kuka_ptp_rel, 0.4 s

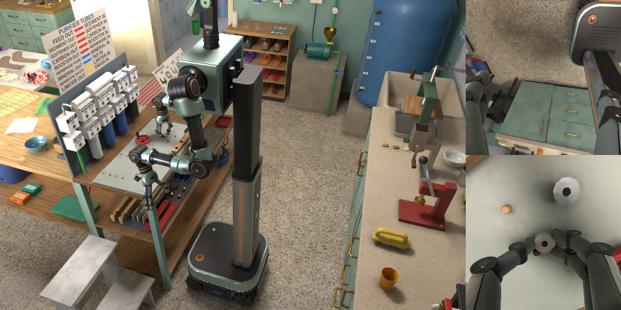R joints 12 -1 72 -2 -84 -63, 478 -226 28, 0 0 -100, 45 89 0, 17, tips 0 -18 145, 12 17 147, -12 16 147. L joints -20 8 109 -1 -111 90, 224 312 76, -36 17 -92, -5 -99 -16, 126, tips 0 75 145, 12 -74 147, -12 -74 147. Torso joints 934. Base. Camera -515 1336 1293, 26 -74 -62, -94 -33 -1

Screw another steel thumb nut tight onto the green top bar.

R: PTP_REL {A1 -0.08, A2 0.15, A3 6.02, A4 0.16, A5 -6.00, A6 -2.60}
R: GRIP(2.5)
R: SET_thumb({thumb_x 0.0, thumb_y 0.9, thumb_z -0.8})
R: SET_index({index_x 0.0, index_y -1.0, index_z -0.9})
R: SET_middle({middle_x 0.0, middle_y -0.5, middle_z -0.9})
